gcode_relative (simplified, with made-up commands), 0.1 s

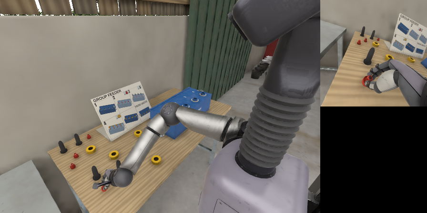R 524 117 53, 23 38 -89, 86 -51 0, 9, tips 13 27 104, 20 49 106, 5 50 105, -8 34 50. Base. Camera 54 273 713, 57 -65 -50, -75 -66 0

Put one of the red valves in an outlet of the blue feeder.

G91 G1 X0.4 Y-16.9 Z20.6 A-0.3 B0.2 C-2.8 S0.0
